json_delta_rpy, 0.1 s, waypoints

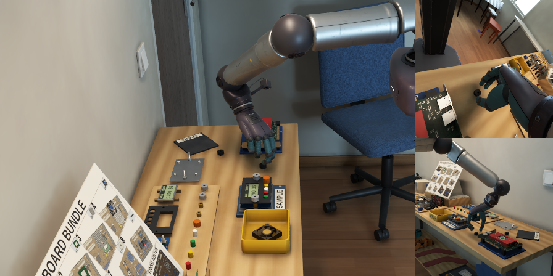R 491 -34 857, 0 0 -100, -65 76 0, 28, tips 15 26 125, 24 68 125, 6 68 125, -10 40 66, -22 39 59. Base. Camera 335 1633 1756, 16 -88 -44, -99 -14 -8

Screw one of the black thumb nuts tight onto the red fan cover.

{"arm": {"position": {"x": 0.0, "y": 0.3, "z": -17.6}, "grip": 0.14, "thumb": {"thumb_x": 0.0, "thumb_y": 6.0, "thumb_z": 0.0}, "index": {"index_x": 0.0, "index_y": -10.0, "index_z": 0.0}, "middle": {"middle_x": 0.0, "middle_y": -10.0, "middle_z": 0.0}, "ring": {"ring_x": 0.0, "ring_y": 0.0, "ring_z": 0.1}, "little": {"little_x": 0.2, "little_y": 0.0, "little_z": 0.1}}, "base": {"forward": -0.2, "left": 0.0, "turn_left": 0.0}}
